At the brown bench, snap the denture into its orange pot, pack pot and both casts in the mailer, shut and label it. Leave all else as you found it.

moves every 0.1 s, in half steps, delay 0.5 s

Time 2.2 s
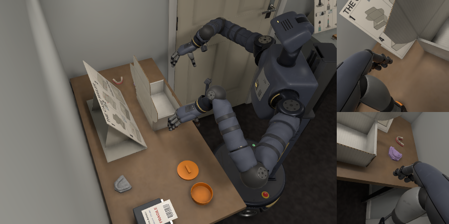C549 R519729538500600500400500502096t515488623i521606624m504606625r487607622l472604602e575710607 L515720427500600500600500499096t515512623i521394624m504394625r488393622l472396602e572706361

hold
Lm500502500
Li498500500m500519499r500511501l500502501
Li496500500m500544485r500542494l502524507
Li495500500m501554462r502563467l506554496
Lm502539457r503549448l507560468
Li498500500m502516471r502521458l504536455
Ll501510466
Lm500501494l500500487
Lm500500495r500500498
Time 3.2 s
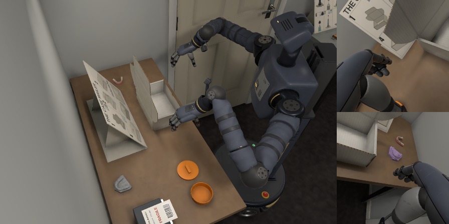C549 R519729538500600500400500502096t515488623i521606624m504606625r487607622l472604602e575710607 L515720427500600500600500499085t515512623i518395624m504430616r487425619l473413608e572706361

Rm500498500 Lr500500498l501500498
Ri498500500m500481499r500489501l500498501 Lr500500498
Ri496500500m500456485r500458494l502476507 Lr500500498
Ri495500500m502446462r502437467l506446496 Ll500499499
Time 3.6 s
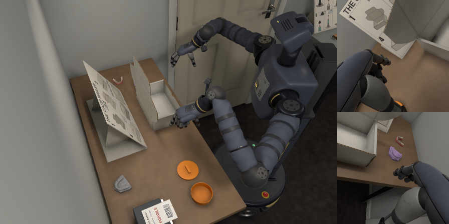C549 R519729538500600500400500502096t515488623i521606624m504606625r487607622l472604602e575710607 L515720427500600500600500499072t515512623i515395624m506457579r490461570l478462564e572706361

Rm502461457r503451448l507440468 Lr500499499
Ri498500500m502484471l505464455 Lr500499499l500499499
Rl501490466
Rm500499494l500501485
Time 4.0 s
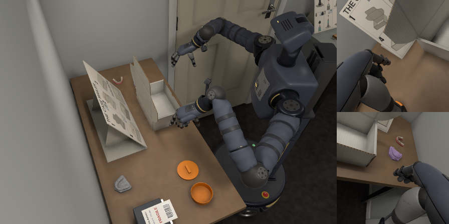C549 R519729538500600500400500502096t515488623i520606624m504592625r487598623l472602604e575710607 L515720427500600500600500499072t515512623i515394624m506456574r490461568l479462561e572706361

Rm500500495r500500498l500501496
R500496500r500501496l500501497 L500496500
R500488500r500501496e500488500 L500488500e500488500
R500476500r500500498e500476500 L500476500e500476500
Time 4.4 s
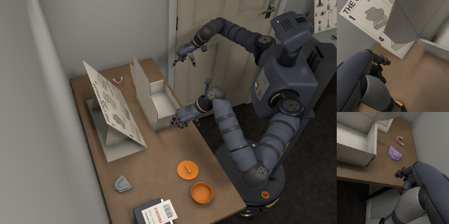C549 R519729538500600500400500502071t515488623i516605624m506544580r490539572l479538569e575710607 L515720427500600500600500499072t515512623i515394624m506456574r490460567l479461560e572706361

R500466500r500500499e500466500 L502466500e500466500
R502456500e498460500 L502456500e500462502
R502450500e498456498 L500450500e498456502
R500452500e498456500 L500452500e500456502
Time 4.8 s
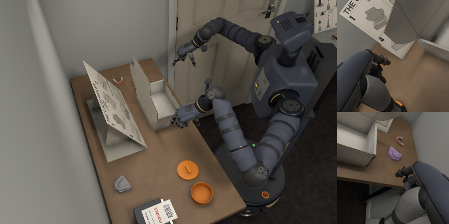C549 R519729538500600500400500502072t515488623i515606624m506544574r490540568l478539560e575710607 L515719427500600500600500499072t515512623i515394624m506456574r490460566l479461560e572706361

R500458500e500458500 L500458500e500458500
R500460500e500460500 L500460500e500458500
R500460500e500460500 L500458500e500460500
R500460500e500458500 L500458500e500460500
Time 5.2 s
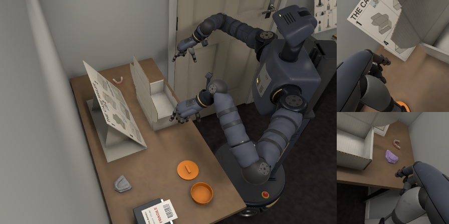C549 R519720538500600500400500502072t515488623i515606624m506544574r490540566l478539559e575703607 L516710427500600500600500498072t515512623i515394624m506456574r490460566l479461560e572699361

R500462500e500460500 L500462500e500460500
R500466500e500466500 L500468500e502466500
R500462500e500464500 L500462500e500462500
R500462498e500462500 L500460500e500462500
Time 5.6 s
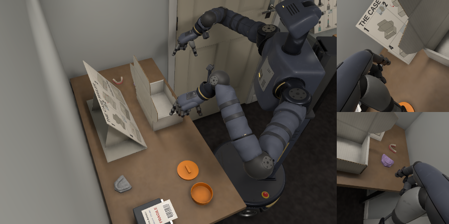C549 R519710538500600500400500502072t515488623i515606624m506544574r490540566l478539559e574694607 L515701427500600500600500498072t515512623i515394624m506456574r490460566l479461560e572690361

R500460500e500460500 L500458500e500460500
R502456500e500458500 L500458500e500458500
R502458500e500458500 L500460500e502458500
R500458500e500458500 L500458500e502458500
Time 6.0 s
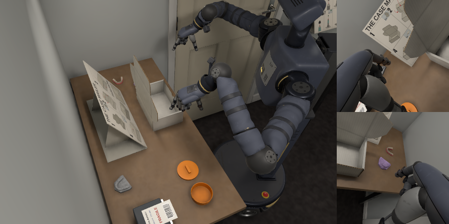C549 R519702538500600500400500502072t515488623i515606624m506544574r490540566l478539559e574685607 L515693427500600500600500499072t515512623i515394624m506456574r490460566l479461560e572681361

R500460500e502456500 L502458500e502458498
R500466500e504458502 L502464500e504460498
R500474500e504468502 L500476500e504468496
R500486500e502484500 L500488500e500482498
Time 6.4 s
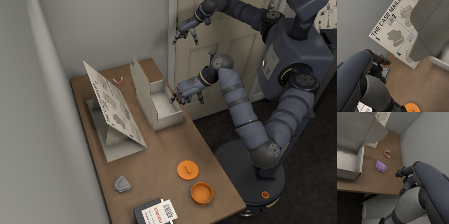C549 R519694538500600500400500502072t515488623i515606624m506544574r490540566l478539559e574676607 L515684427500600500600500499072t515512623i515394624m506456574r490460566l479461560e571672361

hold
hold
hold
hold
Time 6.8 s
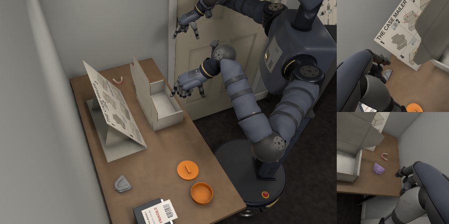C549 R519685538500600500400500501072t515488623i515606624m506544574r490540566l478539559e575667607 L515675427500600500600500499072t515512623i515394624m506456574r490460566l479461560e572663361

hold
B500500503
B501500511
B502500523
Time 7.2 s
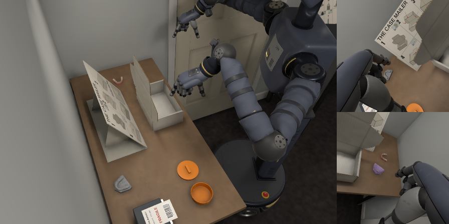C549 R519684538500600500400500502072t515488623i515606624m506544574r490540566l478539559e575665607 L515674427500600500600500499072t515512623i515394624m506456574r490460566l479461560e572661361

L500500496 B503500535
B505500546
R501498494 B506500556
R499500496 L501500496 B506500563
B506500569
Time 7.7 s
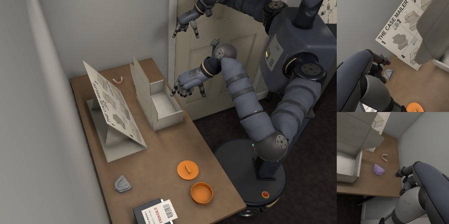C549 R519684537500600500400500500072t515488623i515606624m506544574r490540566l478539559e573665606 L516674426500600500600500500072t515512623i515394624m506456574r490460566l479461560e573661360

B507501573
R502498499 B507501576
B507501576
B507501574
